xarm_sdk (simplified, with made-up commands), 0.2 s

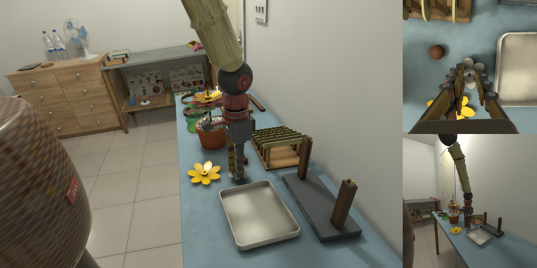R 602 86 40, -1 -1 -100, 0 -100 1, 20. Camera 440 -386 489, 12 84 -54, 97 -22 -12
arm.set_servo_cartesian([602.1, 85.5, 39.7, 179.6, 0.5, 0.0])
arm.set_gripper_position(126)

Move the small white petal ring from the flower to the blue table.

arm.set_servo_cartesian([601.8, 85.9, 28.4, 179.6, 0.2, 0.1])
arm.set_gripper_position(89)
